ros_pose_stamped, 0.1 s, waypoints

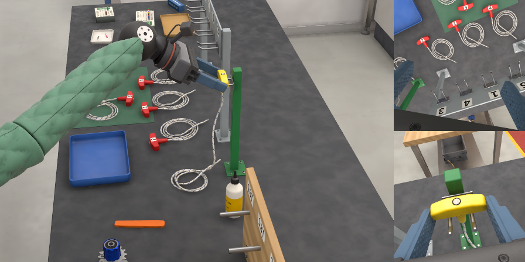R 871 470 267, 73 46 -51, 56 -83 5, 64. L 588 649 459, 0 0 -100, 0 100 0, 110. Camera 1405 -656 968, -39 73 -56, 89 46 -1
right_pose: {position: {x: 0.8709, y: 0.4695, z: 0.2667}, orientation: {x: -0.827, y: -0.264, z: -0.481, w: 0.126}}
right_gripper: {position: 0.0638}
left_pose: {position: {x: 0.5877, y: 0.6486, z: 0.4594}, orientation: {x: 0.000, y: -1.000, z: 0.000, w: 0.001}}
left_gripper: {position: 0.1100}

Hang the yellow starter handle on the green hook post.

right_pose: {position: {x: 0.8709, y: 0.4696, z: 0.2627}, orientation: {x: -0.829, y: -0.266, z: -0.476, w: 0.125}}
right_gripper: {position: 0.0878}
left_pose: {position: {x: 0.5879, y: 0.6487, z: 0.4594}, orientation: {x: 0.000, y: -1.000, z: 0.000, w: 0.000}}
